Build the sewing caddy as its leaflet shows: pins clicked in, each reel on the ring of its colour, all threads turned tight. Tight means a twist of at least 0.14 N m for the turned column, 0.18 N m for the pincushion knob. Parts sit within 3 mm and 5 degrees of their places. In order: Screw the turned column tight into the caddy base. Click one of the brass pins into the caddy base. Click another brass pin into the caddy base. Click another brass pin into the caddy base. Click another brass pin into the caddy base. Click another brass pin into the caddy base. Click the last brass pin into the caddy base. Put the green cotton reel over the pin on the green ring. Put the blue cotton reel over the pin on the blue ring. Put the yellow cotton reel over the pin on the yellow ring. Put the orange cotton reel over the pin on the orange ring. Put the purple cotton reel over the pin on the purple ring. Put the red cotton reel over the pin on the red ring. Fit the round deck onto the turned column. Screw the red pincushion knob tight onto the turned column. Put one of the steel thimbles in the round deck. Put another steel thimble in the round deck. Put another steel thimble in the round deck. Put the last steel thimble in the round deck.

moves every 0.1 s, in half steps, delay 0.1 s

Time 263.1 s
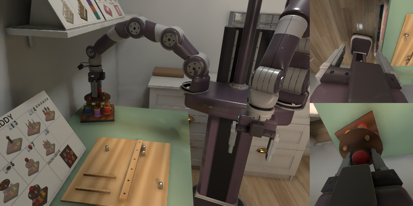C524 R431617540500600501489501401059e488524519 L579600391500600500406500535094e613496430

R502498501500462500500
R503498499500432500500
R503498499501406498500
R503496499501392498500
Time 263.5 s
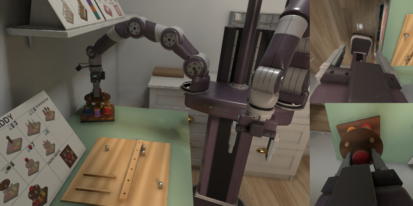C524 R432617540500600501534501406059e488524519 L579600391500600500406500535094e613496430

R502496501500388500500
R502498501500386500500
R502498501500386500500
R503498499501386498500
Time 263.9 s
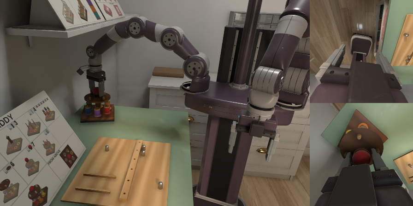C524 R431617540500600501592500462059e488524519 L579600391500600500406500535094e613496430

R503498499501388498500
R503498499501388498500
R502496501498388499500
R502496501498386499500
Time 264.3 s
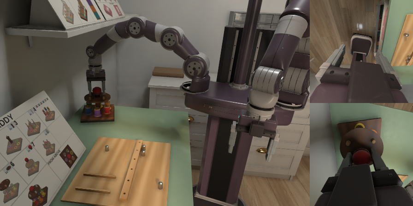C524 R431617540500600501591500542059e488524519 L579600391500600500406500535094e613496430

R502498501501386498500
R503498499501386498500
R503498499500388500500
R503498499500388500500
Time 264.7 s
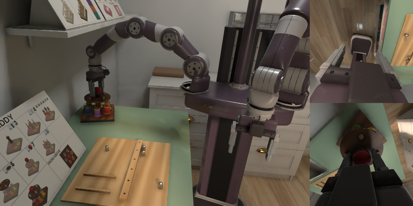C524 R431617540500600501529499596059e488524519 L579600391500600500406500535094e613496430

R503498499501386498500
R503496499501386498500
R502498501500386500500
R502498501500388500500
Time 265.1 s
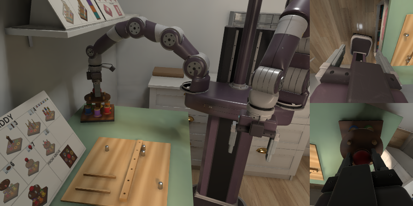C524 R431616540500600501449500586059e488524519 L579600391500600500406500535094e613496430

R502498501501388498500
R503496499501386498500
R503498499500386500500
R503498499500386500500
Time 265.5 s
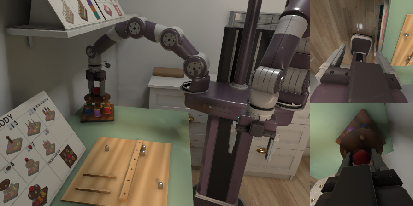C524 R431616540501600501402500520059e488524519 L579600391500600500406500535094e613496430

R502498501500388500500
R502496501500398500500
R502498501500418500500
R503498499500446500500
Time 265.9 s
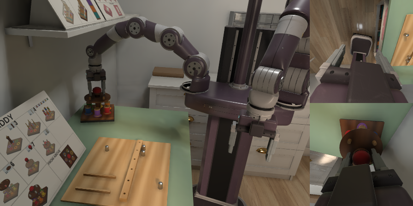C524 R431616540500600501414501449059e488524519 L579600391500600500406500535094e613496430

R503498499500476500500
hold
hold
R502498501502500501460
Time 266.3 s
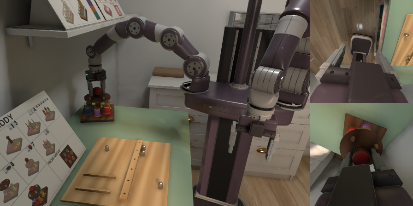C524 R431616540501600501420501440059e488524519 L579600391500600500406500535094e613496430

R502498501502500501460
R503498499500500500490
R503498499500502500490
R503498499500526500490
R503498499499568502500
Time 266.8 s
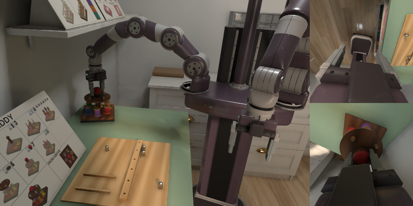C524 R432616540500600501420501440048e488524519 L579600391500600500406500535094e613496430

R503498499499600502500
R503498499499612502500
R503498499499614502500
R503498499499612502500
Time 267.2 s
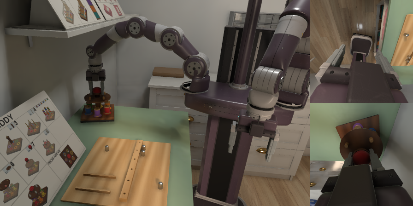C524 R432616540501600501401501510048e488524519 L579600391500600500406500535094e613496430

R503498499501612503500
R503498499501614503500
R503498499501614503500
R503498499501614503500
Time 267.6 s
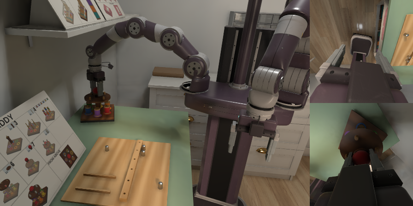C524 R431617540501600501440500580048e488524519 L579600391500600500406500535094e613496430

R503498499501606503500
R503498499501594503500
R503498499502580501500
R503498499502564501500
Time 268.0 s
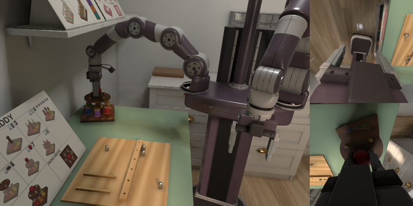C524 R431617540500600500510500600048e488524519 L579600391500600500406500535094e613496430

R503498499502542501500
R503498499502520501500
R503498499500508500500
hold
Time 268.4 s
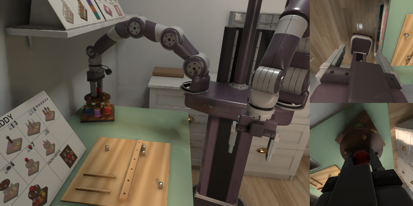C524 R431617540500600501533499594048e488524519 L579600391500600500406500535094e613496430

hold
R503498499500502500526
hold
hold
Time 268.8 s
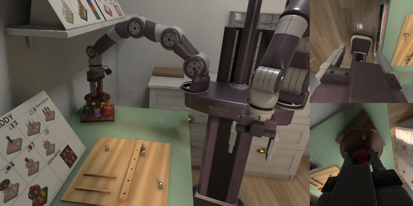C524 R432616540500600501534499594074e488524519 L579600391500600500406500535094e613496430

hold
R507496497500502500500
R516492489502504501500
R532486475501508503500
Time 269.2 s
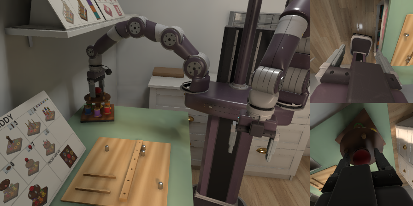C524 R433616539500600501536499593074e489522518 L579600391500600500406500535094e613496430

R551482456501512506500
R557486434503518507500
R554498413503524507500
R541510399503526507460
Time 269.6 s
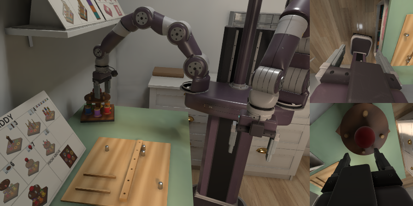C524 R443614526495600504547499588074e497511510 L579600391500600500406500535094e613496430

R531520392503526507460e508476441 Le500502500
R525524391503526507477
R522526392503526507500
R523528390503526507500
